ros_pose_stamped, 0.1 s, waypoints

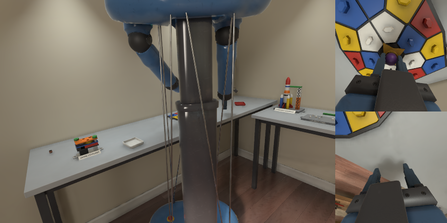R 524 -394 66, 0 0 -100, 96 -27 0, 66. L 562 -128 48, 0 0 -100, 17 99 0, 33. Base. Camera -838 180 445, 96 -7 -26, -10 -99 -8
right_pose: {position: {x: 0.5245, y: -0.3942, z: 0.0662}, orientation: {x: 0.797, y: 0.604, z: 0.000, w: 0.000}}
right_gripper: {position: 0.0659}
left_pose: {position: {x: 0.5619, y: -0.1281, z: 0.0480}, orientation: {x: -0.085, y: -0.996, z: 0.000, w: 0.000}}
left_gripper: {position: 0.0327}
base: {forward: 0.0000, left: 0.0000, turn_left: 0.000}

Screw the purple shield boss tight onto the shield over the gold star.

right_pose: {position: {x: 0.5243, y: -0.3939, z: 0.0665}, orientation: {x: 0.794, y: 0.607, z: -0.003, w: 0.002}}
left_pose: {position: {x: 0.5609, y: -0.1268, z: 0.0471}, orientation: {x: -0.175, y: -0.984, z: -0.001, w: 0.000}}
left_gripper: {position: 0.0000}
base: {forward: 0.0000, left: 0.0002, turn_left: 0.001}
